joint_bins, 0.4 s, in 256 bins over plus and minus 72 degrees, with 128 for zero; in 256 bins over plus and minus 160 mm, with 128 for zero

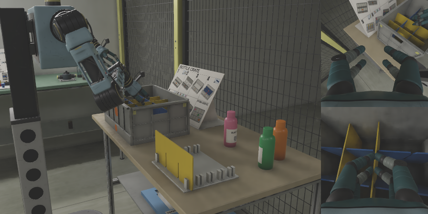R joints 20 15 -63 109 -9 -78 153, 444 26 136, 65 15 -74, 11 -99 -11, 0, tips 19 -4 129, 19 6 129, -19 5 129, -19 -8 131. L joints 78 108 -97 107 -41 45 -165, 422 421 274, 54 -54 -64, -70 -71 0, 40, tips 19 28 131, 19 -28 131, -19 -28 131, -19 28 131. Torso joints 762. Base. Camera -138 -1371 525, 42 87 -27, 90 -44 -2

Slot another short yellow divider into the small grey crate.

128 128 128 128 128 128 128 0 128 120 132 128 137 135 128 137 134 128 119 135 128 128 128 128 128 128 128 92 128 128 128 128 128 128 128 128 128 128 128 128 128 128 128 128
